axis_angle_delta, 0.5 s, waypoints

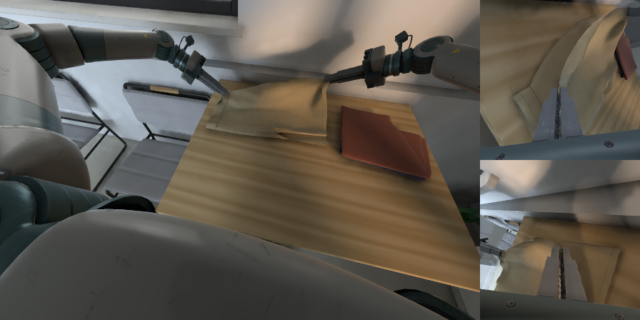R 789 -133 125, 24 79 -56, 27 -61 -75, 4. L 662 263 73, 11 -78 -62, -20 -63 75, 4. Base. Camera 121 21 501, 49 15 -86, 30 -95 0

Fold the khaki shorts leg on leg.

right position: 2.3 0.1 -5.2; rotation: 0.19 0.72 -0.67 18.1; gripper: 0.5
left position: 1.0 0.1 -2.2; rotation: -0.12 0.78 0.61 16.4; gripper: 0.1
base: 0.0 0.0 0.0
